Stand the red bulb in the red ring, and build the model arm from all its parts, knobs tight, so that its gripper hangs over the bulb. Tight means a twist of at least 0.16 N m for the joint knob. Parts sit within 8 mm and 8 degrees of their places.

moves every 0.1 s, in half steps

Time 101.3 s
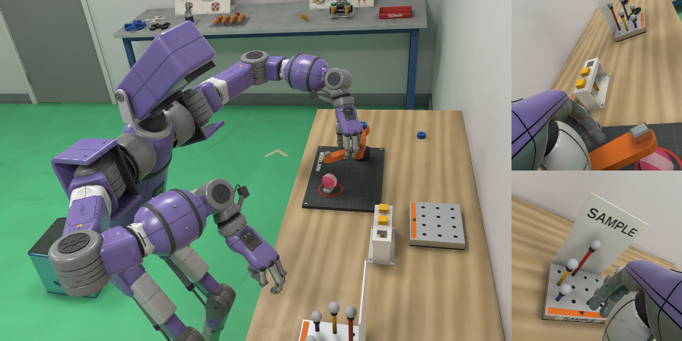C533 R484701442500600500574500433045t515517625i524577625m506577626r490540566e405650412 L548707576492600500470498596036t515480625i524429626m507429625r490458559e484655637

R500500498 L500498500r500501505
R502500490 L500486500r500501504
R505502476 L500472500500500498500t500501500i500498500m500498500r500501503
R511504457 L500458500501500494500t500503500i500497500m500496500
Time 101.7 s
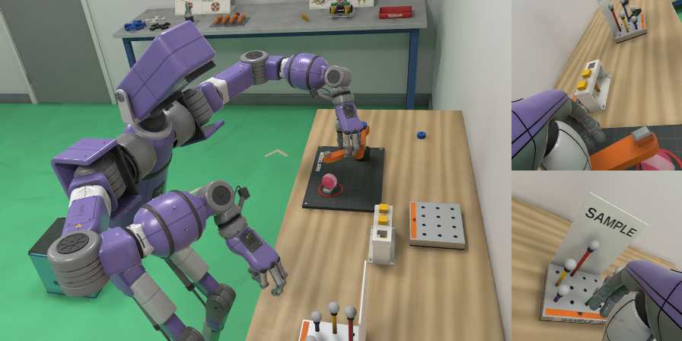C533 R485701439500600500574500433045t515517625i524577625m506577626r490540566e404650412 L548704576493600500470498596038t515480624i524427626m507427625r490459565e484655637

R515508438 L498452500500500492500
R521512415 L498464500500500492500
R524516401 L498484500500500492500
R527518389 L500496500499500494500
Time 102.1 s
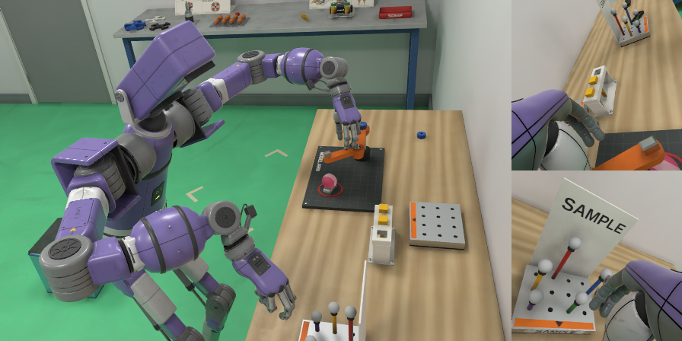C533 R489703423499600500574501433045t515517625i524577625m506577626r490540566e400652411 L548697576499600500470500595044t515483624i524424626m507423625r490460565e482655638

R527522389
R527526387
R526532391
R526540391
